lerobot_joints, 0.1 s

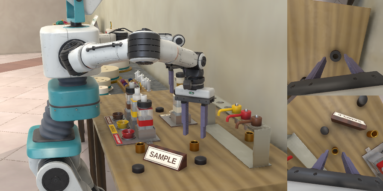R joints 113 58 -123 108 -82 74 1, 437 -305 885, 0 0 -100, -70 71 0, 56. L joints 87 38 -91 53 90 -87 -60, 600 356 875, 0 -1 -100, 97 26 -1, 76. Torso joints 341. Base. Camera -25 -1520 1364, 22 94 -25, 97 -23 -3
{"right_j1.pos": 113.0, "right_j2.pos": 58.0, "right_j3.pos": -123.2, "right_j4.pos": 107.7, "right_j5.pos": -82.5, "right_j6.pos": 73.8, "right_j7.pos": 0.7, "right_grip.pos": 43, "left_j1.pos": 87.0, "left_j2.pos": 37.9, "left_j3.pos": -90.6, "left_j4.pos": 52.9, "left_j5.pos": 89.9, "left_j6.pos": -86.8, "left_j7.pos": -59.9, "left_grip.pos": 59, "t1.pos": 340.6, "forward.pos": 0.0, "left.pos": 0.0, "turn_left.pos": 0.0}

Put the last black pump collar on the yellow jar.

{"right_j1.pos": 113.0, "right_j2.pos": 58.0, "right_j3.pos": -123.2, "right_j4.pos": 107.7, "right_j5.pos": -82.5, "right_j6.pos": 73.8, "right_j7.pos": 0.7, "right_grip.pos": 43, "left_j1.pos": 86.9, "left_j2.pos": 37.9, "left_j3.pos": -90.6, "left_j4.pos": 53.5, "left_j5.pos": 89.6, "left_j6.pos": -86.4, "left_j7.pos": -59.7, "left_grip.pos": 59, "t1.pos": 340.6, "forward.pos": -0.1, "left.pos": 0.0, "turn_left.pos": 0.0}
